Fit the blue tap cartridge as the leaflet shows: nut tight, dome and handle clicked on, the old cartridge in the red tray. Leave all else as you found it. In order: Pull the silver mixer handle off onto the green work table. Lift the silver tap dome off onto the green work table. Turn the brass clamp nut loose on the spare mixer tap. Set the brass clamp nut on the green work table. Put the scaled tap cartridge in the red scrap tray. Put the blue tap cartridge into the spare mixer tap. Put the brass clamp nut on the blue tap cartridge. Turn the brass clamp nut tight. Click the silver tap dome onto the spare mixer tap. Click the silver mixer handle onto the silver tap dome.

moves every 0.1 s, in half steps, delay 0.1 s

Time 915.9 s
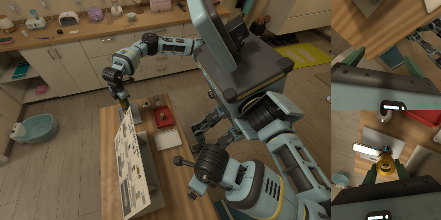C553 R435670392503600504576500435049e474614455 L524648281500600500557500582110e593612249

R499510498505500496500
R500510500
R501510502
R501510502
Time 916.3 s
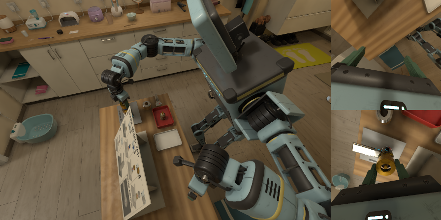C553 R435673392504600506576501435049e474615454 L524648281500600500557500582110e593612249

R500508500
R500510500
R500510500
R500508500
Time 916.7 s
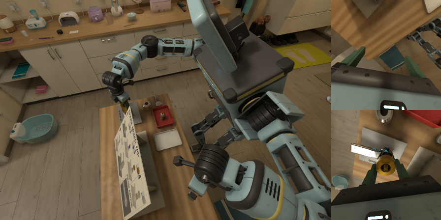C553 R435675392504600506576501435049e474616454 L524648281500600500557500582110e593612249

R500508500
R500510500
R500510500
R501510502
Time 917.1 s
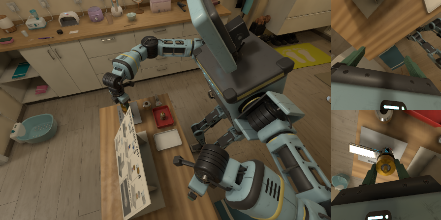C553 R435677392504600506576501435049e474617454 L524648281500600500557500582110e593612249

R500498500
R500498500
hold
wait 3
R500498500500550500500
